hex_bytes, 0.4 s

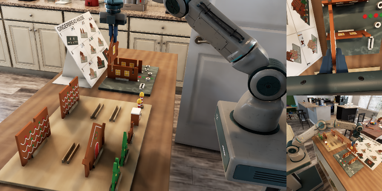R -118 307 1105, 0 100 0, 98 0 -17, 6. Base. Camera 513, 3 47 88, 100 -6 0

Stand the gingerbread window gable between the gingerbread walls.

9EF7E288A800800800FF2800800800
